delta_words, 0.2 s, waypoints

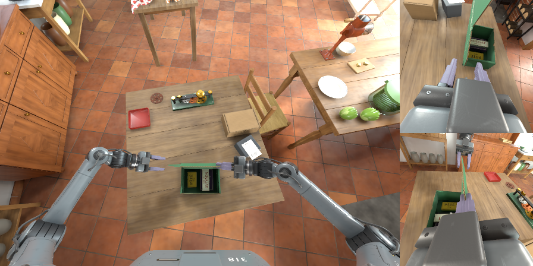R 91 713 110, -94 32 12, 0 -35 94, 2. L -200 777 128, 82 57 0, 0 0 -100, 45. Base. Head 0 69. Camera 986, 0 93 36, 100 0 0

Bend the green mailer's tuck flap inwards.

R down 11 near 14 tipaway 22 close 2 L right 0 B500500500 E501500
